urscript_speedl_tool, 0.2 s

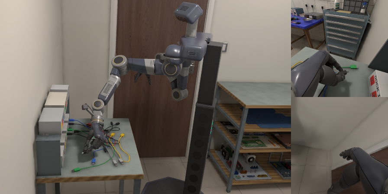R 33 700 2129, 0 100 0, -95 0 30, 96, tips 15 -12 123, 21 106 124, 4 106 125, -13 107 122, -28 104 102. L -223 769 1236, -46 76 -46, -70 1 71, 1, tips 15 -34 125, 16 -56 126, 7 -45 63, -10 -43 56, -22 -42 51. Base. Camera 834, 3 36 93, 100 -8 0

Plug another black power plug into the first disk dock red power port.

speedl(in_tool([0.000, 0.000, 0.000, 0.00, 0.00, 0.00]), a=5) # right
rq_move(0) # right
set_thumb([0.000, 0.000, 0.000]) # right
set_index([0.000, 0.000, 0.000]) # right
set_middle([0.000, 0.000, 0.000]) # right
set_ring([0.000, 0.000, 0.000]) # right
set_little([0.000, 0.000, 0.000]) # right
speedl(in_tool([0.066, -0.008, 0.097, -0.42, -0.01, 0.50]), a=5) # left
rq_move(255) # left
set_thumb([0.000, 0.010, 0.005]) # left
set_index([-0.005, -0.010, 0.000]) # left
set_middle([0.000, 0.000, 0.000]) # left
set_ring([0.000, 0.000, 0.000]) # left
set_little([0.000, 0.000, 0.000]) # left
set_base([0.000, 0.000, 0.00])
